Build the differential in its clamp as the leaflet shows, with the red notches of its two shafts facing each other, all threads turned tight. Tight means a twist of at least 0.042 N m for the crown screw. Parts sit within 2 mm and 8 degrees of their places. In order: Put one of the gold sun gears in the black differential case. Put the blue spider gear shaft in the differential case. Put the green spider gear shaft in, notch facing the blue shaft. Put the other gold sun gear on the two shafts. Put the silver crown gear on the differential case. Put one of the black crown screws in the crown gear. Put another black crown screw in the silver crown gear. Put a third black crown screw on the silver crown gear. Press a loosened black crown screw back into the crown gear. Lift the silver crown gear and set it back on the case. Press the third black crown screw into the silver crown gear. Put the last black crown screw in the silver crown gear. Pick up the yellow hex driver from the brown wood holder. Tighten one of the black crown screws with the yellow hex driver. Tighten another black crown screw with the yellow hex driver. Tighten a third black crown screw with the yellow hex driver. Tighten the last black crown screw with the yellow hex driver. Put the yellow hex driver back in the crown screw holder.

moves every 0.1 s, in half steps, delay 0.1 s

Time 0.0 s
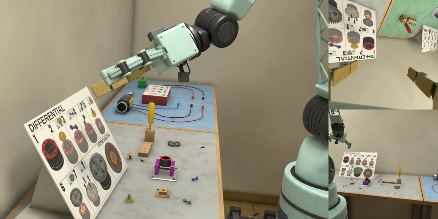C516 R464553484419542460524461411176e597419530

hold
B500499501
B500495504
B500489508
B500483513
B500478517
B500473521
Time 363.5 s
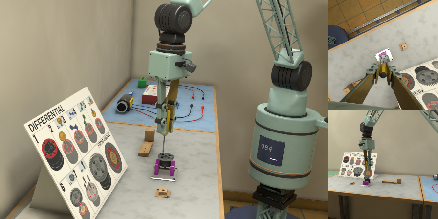C516 R507602568500600500432500427021e577454640

R500502500500580500500
R500502500500580500500
R500502500500580500500
R500502500500578500500
R500502500500580500500
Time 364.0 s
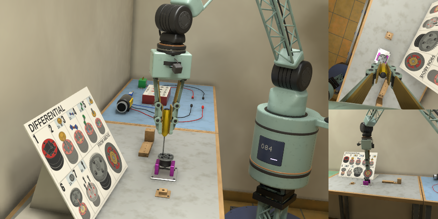C516 R507602568500600500400500494021e577454640

R500502500500580500500
R500502500500580500500
R498502500500580500500
R498502500500578500500
R498502500500578500500
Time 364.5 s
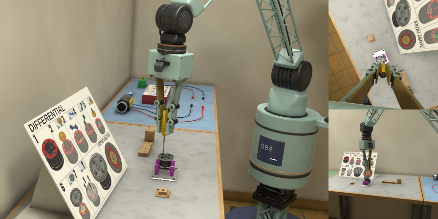C516 R507602568500600500424500565021e577454640

R500502500500580500500
R500502500500580500500
R500502500500580500500
R500502500500578500500
R498502500500578500500
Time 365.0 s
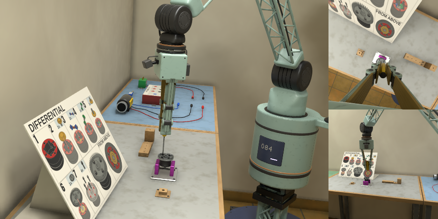C516 R507602568500600500490500600021e577455640

R498502500500580500500
R498502500500580500500
R500502500500578500500
R500502500500578500500
R500502502500580502500
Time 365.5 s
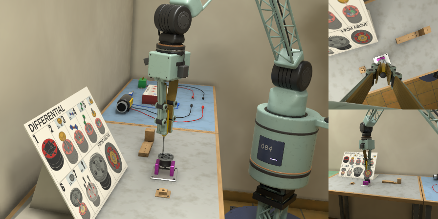C516 R507602568500600500561499579021e576455640

R500502502500580502500
R500502500500578500500
R498502500500578498500
R500502500500580500500
R500502502500580502500
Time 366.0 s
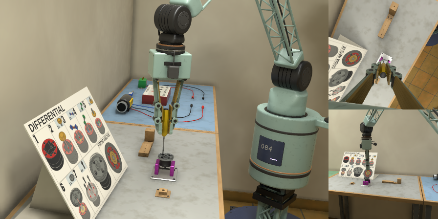C516 R507602568501600500599499515021e576455640

R500502500500578502500
R498500500500574500500
R500496500500546500500
R500492500500510500500
R500492500500468500500
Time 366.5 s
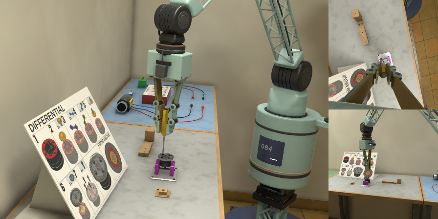C516 R507602568500600500587500451021e576455640

R498496500500436500500
R500500498500422500500
R500500500500420500500
R500500500500420500500
R500500500500422500500
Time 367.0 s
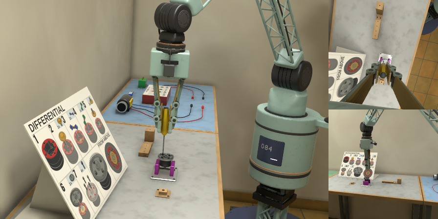C516 R507601568500600500600500497021e577454641

R500498498500422500500
R500498498500422500500
R500500500500420500500
R500502500500420500500
R500500500500422500500
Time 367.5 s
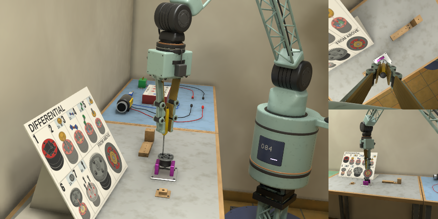C516 R507601568500600500569500572021e577454640

R500500500500422500500
R502500500500420500500
R502500500500420500500
R500498500500422500500
R500498500500422500500
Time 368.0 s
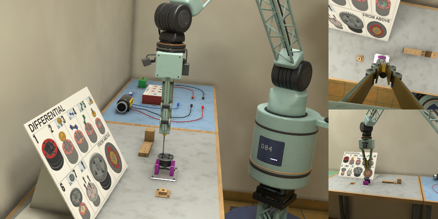C516 R507601568500600500500500600021e577454640

R500500500500420500500
R500500500500420500500
R500500500500422500500
R500500500500422500500
R500500500500420502500
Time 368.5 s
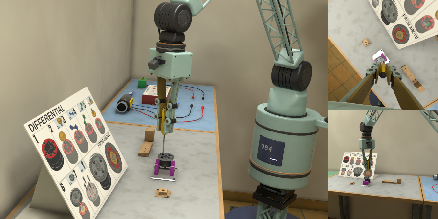C516 R507601568500600500437500577021e577454640

R502500502500420502500
R502500502500420500500
R500500500500422500500
R498500500500422500500
R500498500500420500500
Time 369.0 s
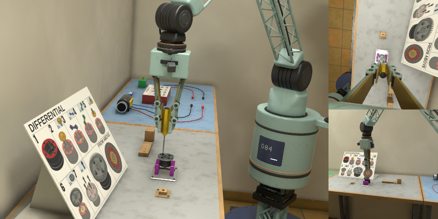C516 R507601568500600500400500505021e577454641

R500498500500420500500
R500500500500422500500
R500500500500422500500
R500500500500420500500
R500498502500420500500
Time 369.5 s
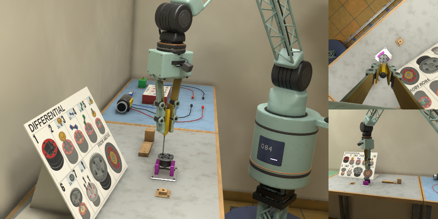C516 R507601568500600500425500434021e577454641

R500500500500422500500
R500500500500422500500
R498500500500420500500
R498500500500426500500
R500504500500456500500
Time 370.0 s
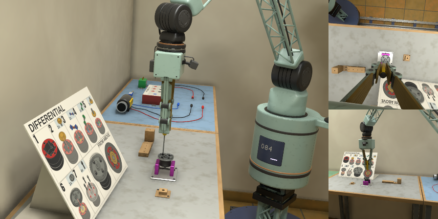C516 R507601569500600500491500400021e577454641

R500508500500486500500
R500508500
hold
R500502500500500502500
hold
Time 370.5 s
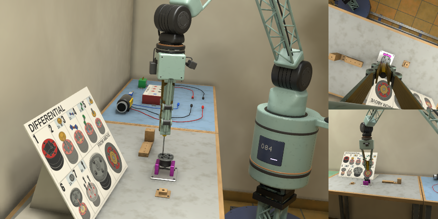C516 R507602568500600500511500401021e576455640

R500502500500500500500
hold
R500502500500506500500
R500502500500534500500
R500502500500564500500
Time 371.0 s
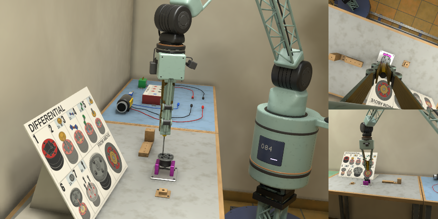C516 R507602569500600500510500400021e576455640

R500502500500578500500
R500502500500580500500
R500502500500580500500
R500502500500580500500
R500502500500580500500
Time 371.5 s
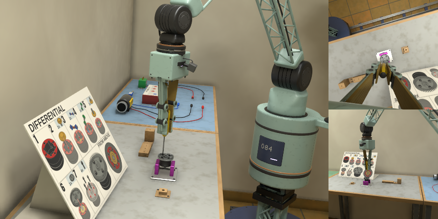C516 R507602569500600500444500417021e577455640

R500502500500580500500
R500502500500580500500
R500502500500580500500
R500502500500580500500
R500502500500580500500
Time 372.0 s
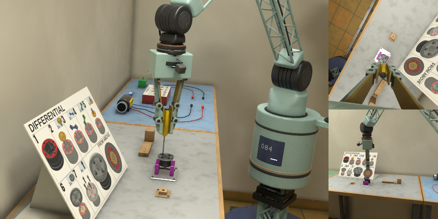C516 R507602568500600500404500471021e577454640

R500502498500580500500
R500502498500580500500
R500502500500580500500
R498502500500580500500
R498502500498580500500
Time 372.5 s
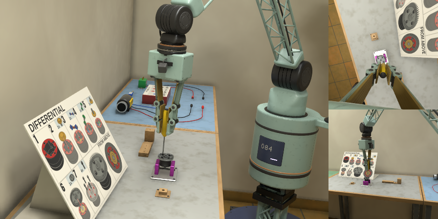C516 R507602568500600500411499546021e577454640

R498502500500578500500
R500502500500580500500
R500502500500580500500
R500502500500578502500
R500502500500578500500
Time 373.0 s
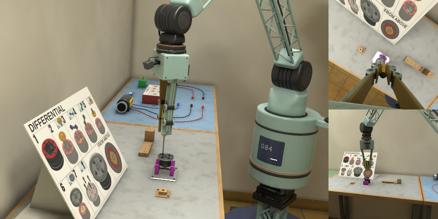C516 R507602568500600500468500595021e576455640

R498502500500580500500
R498502500500580500500
R500502500500578500500
R500502500500578500500
R500502502500580500500
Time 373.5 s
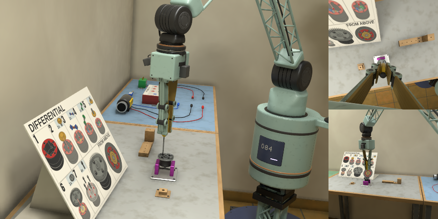C516 R507602568500600501549500587021e576455640

R500502502500580500500
R498502502500580500500
R500502500500578500500
R500502500500578500500
R500502500500580500500
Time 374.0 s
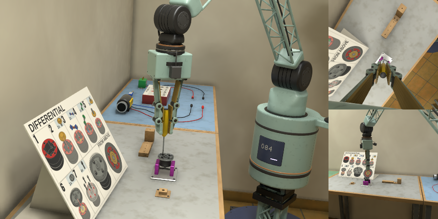C516 R507602568500600500596500529021e576455640

R500502500500580500500
R500502500500578500500
R500500500500572500500
R500496500500546500500
R500492500500510500500
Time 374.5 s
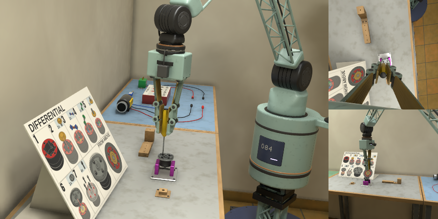C516 R507602569500600500590500457021e576455640

R500492500500468500500
R500496500500436500500
R498500498500422500500
R500500498500420500500
R500500500500420500500
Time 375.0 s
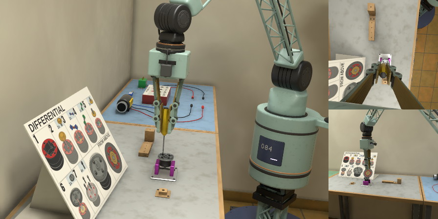C516 R507601568500600500599500489021e576454641

R500500500500422500500
R500500500500422500500
R500500500500422500500
R500500500500420500500
R500500500500420500500
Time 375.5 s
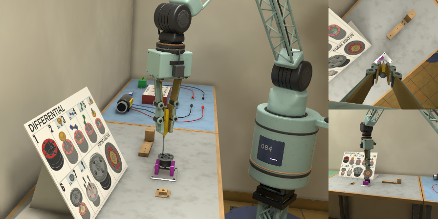C516 R507601568500600500580500561021e576455640

R500500500500422500500
R502500500500422500500
R502500500500420502500
R500500500500420502500
R500498500500422500500
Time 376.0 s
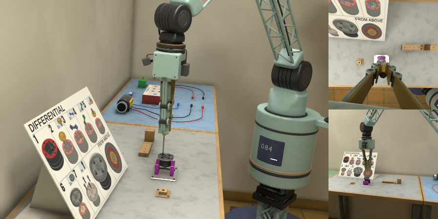C516 R507601568500600500523500597021e577454640

R500498500500422500500
R500498500500420500500
R500500500500420500500
R500500500500422500500
R500500500500422500500
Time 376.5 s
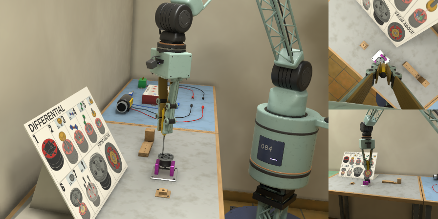C516 R507601568500600500443500582021e577454641

R500500500500420500500
R500500500500420500500
R500500500500420500500
R500498500500422500500
R500500500500422502500
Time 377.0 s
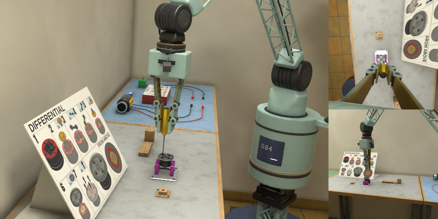C516 R507601568500600500404500527021e577454641

R500500500500420502500
R502500500500420500500
R500500502502422500500
R500500502500422500500
R500498500500420500500
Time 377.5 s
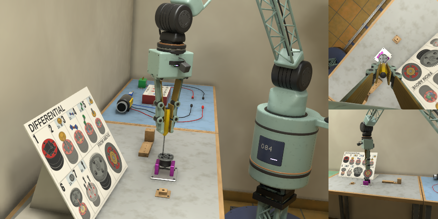C516 R507601568500600500412500453021e577454641

R500498500500420500500
R500500500500422500500
R498500500500422500500
R498500500500420500500
R500500500500426500500
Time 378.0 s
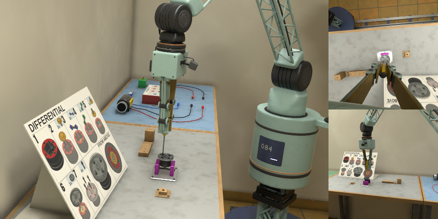C516 R507601569500600500475500403021e577454641

R500506500500454500500
R500508500
R500506500
hold
hold
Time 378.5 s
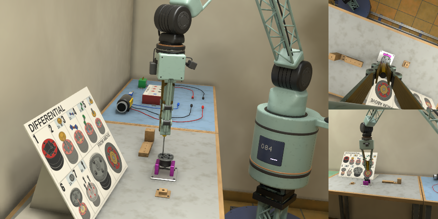C516 R507602569500600500511500401021e576455640

R500502500500532500500
R500502500500566500500
R500502500500580500500
R500502500500580500500
R500502500500580500500
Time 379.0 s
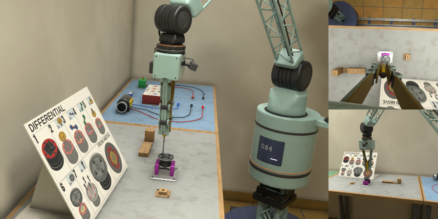C516 R507602569500600500471500404021e576455640

R500502500500580500500
R500502500500578500500
R500502500500578500500
R500502500500580500500
R500502498500580500500
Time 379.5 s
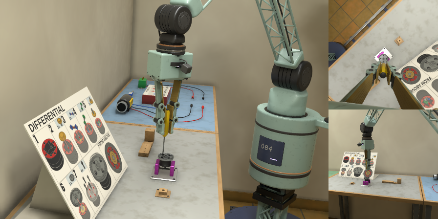C516 R507602569500600500413500451021e576455640

R500502498500578500500
R500502500500578500500
R500502500500580500500
R500502500500580500500
R500502500500578500500
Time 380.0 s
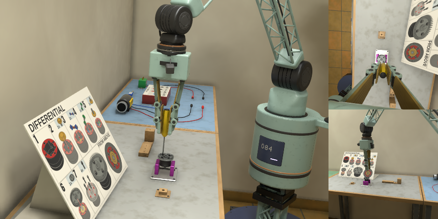C516 R507602568500600500403500525021e577455640

R500502500500578500500
R498502500500580500500
R498502500500580500500
R498502500500580500500
R500502500500580500500
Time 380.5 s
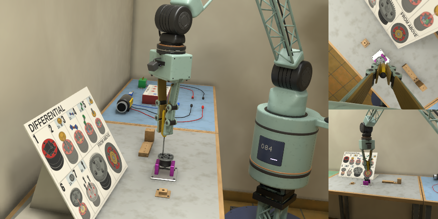C516 R507602568500600500447500585021e577455640

R498502500500578500500
R500502500500578500500
R500502500500578500500
R500502500500580500500
R500502500500580500500
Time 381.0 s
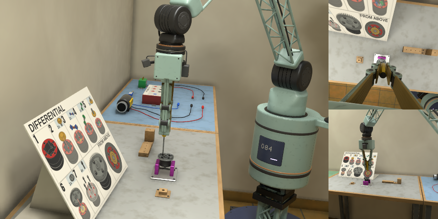C516 R507602568500600500520500598021e576455640

R498502500500580500500
R498502500500578500500
R500502500500578500500
R500502500500580500500
R500502502500580500500
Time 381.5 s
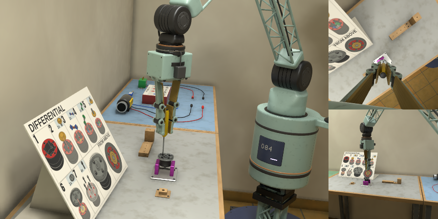C516 R507602568500600500582500557021e576455640

R500502502500578500500
R500502500500578500500
R500502500502580500500
R500502500502580500500
R500500502500574500500
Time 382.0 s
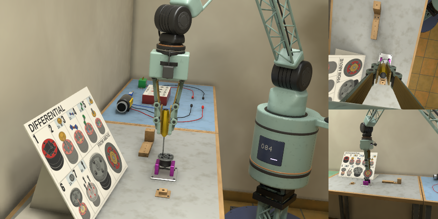C516 R507602568500600500600500492021e576455640

R500496502498546500500
R500492500500510500500
R500492500502466500500
R500494498502434500500
R498500498500422500500
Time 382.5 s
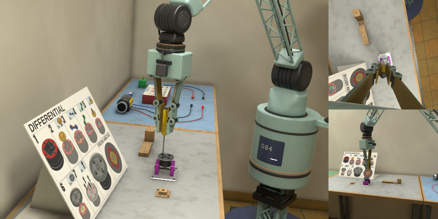C516 R507601569500600500592500461021e577454641

R500500500500420500500
R500500500500422500500
R500500500500422500500
R500500500500420500500
R500502500500438500500
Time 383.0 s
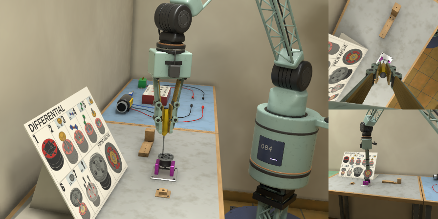C516 R507601568500600500594500534021e577455640

R500508500500472500500
R500508500
R500504500500500500500
hold
hold
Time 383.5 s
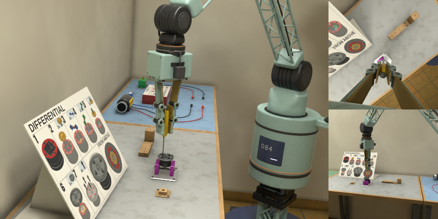C516 R507602568500600500581500559021e576455640

R500502500500534500500
R500502500500568500500
R500502500500576500500
R500502500500572500500
R500502500500570500500
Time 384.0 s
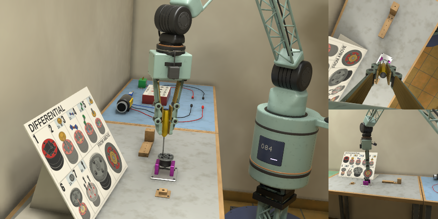C516 R507602568500600500597500524021e576455640

R500502502500570500500
R500502502498568500500
R500502502498568500500
R500502500500552500500
R500502500502524500500
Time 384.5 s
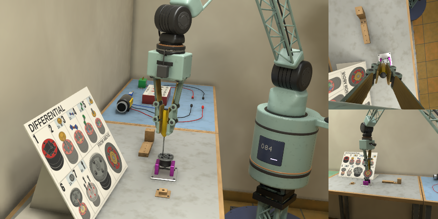C516 R507602569500600499592500460021e576455640

hold
hold
R500496500
R500490500
R500488500500496500500
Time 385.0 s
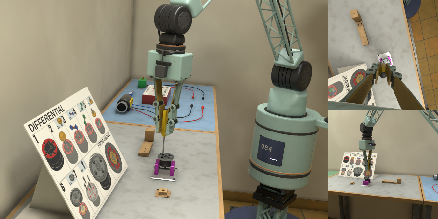C516 R507602568500600500587500451021e576455640

R500488502500492500500
R500488500500490500500
R500490500500490500500
R500502500500488500500
R500502500500488500500
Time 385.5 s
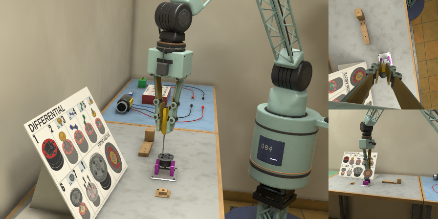C516 R507601569500600500591500458021e577454641

hold
R500500500500498500500
hold
hold
hold
R500486502500498500500
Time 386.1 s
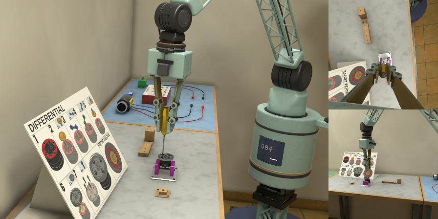C516 R507601569500600500593500463021e577454641

R499476506500494500500
R497478518500482500500
R495492534500470500500
R491498553500454500500
R489496567498440500500
